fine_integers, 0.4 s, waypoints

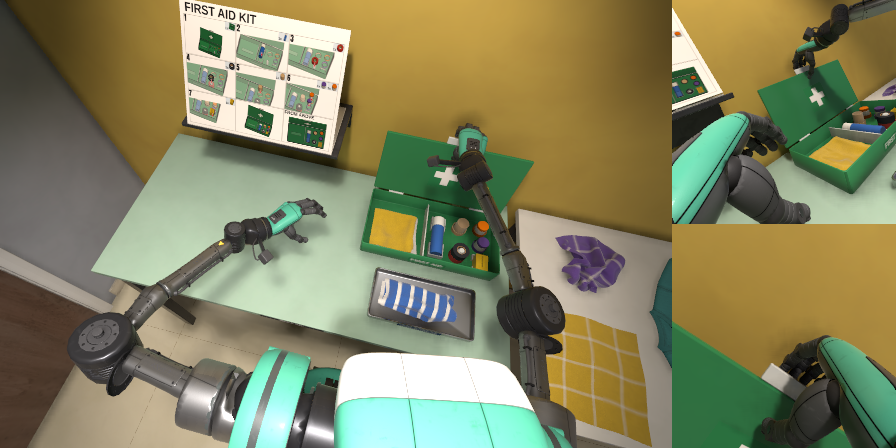R 821 -87 279, 55 0 -84, 84 1 55, 54, tips 15 12 124, 21 81 125, 4 82 125, -13 82 121, -28 84 109. L 489 265 194, 29 -58 -77, -75 36 -55, 73, tips 15 -2 125, 21 -90 125, 4 -90 125, -13 -92 122, -28 -92 108. Base. Camera 60 136 1019, 48 7 -87, 24 -97 5
82068,-8705,27900,18873,19023,5645,5421,1504,1218,12424,2098,8106,12543,421,8172,12543,-1274,8194,12143,-2770,8352,10902,48938,26463,19386,14034,-25677,10655,7293,1486,-249,12456,2115,-9041,12514,364,-9044,12527,-1263,-9158,12197,-2770,-9202,10823,0,0,0

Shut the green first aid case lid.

82048,-8685,26973,18875,19027,5640,5416,1509,1216,12425,2094,8168,12542,425,8177,12539,-1295,8154,12142,-2758,8304,10890,48947,26474,19377,14035,-25675,10656,7285,1492,-258,12458,2112,-9059,12513,367,-9062,12528,-1260,-9177,12196,-2782,-9314,10813,23,-25,0
